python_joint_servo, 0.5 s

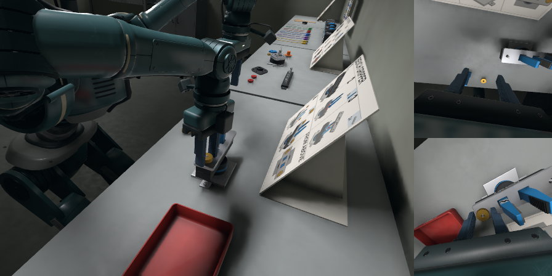R joints 127 39 -119 110 -65 77 87, 416 -160 96, 1 -1 -100, 42 91 0, 35. L joints 131 21 -112 94 -52 84 46, 426 62 180, 0 0 -100, -30 -95 0, 62. Torso joints 261. Base. Camera 485 -604 428, -13 83 -54, 98 20 7
right.servo_j([2.220, 0.675, -2.080, 1.927, -1.132, 1.351, 1.511])
right.gripper.move(0.035)
left.servo_j([2.289, 0.372, -1.947, 1.644, -0.913, 1.466, 0.803])
left.gripper.move(0.062)
torso.move(0.261)
base.move(0.000, 0.000, 0.000)

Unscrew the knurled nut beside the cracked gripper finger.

right.servo_j([2.308, 0.626, -2.193, 1.925, -1.065, 1.277, 2.333])
right.gripper.move(0.001)
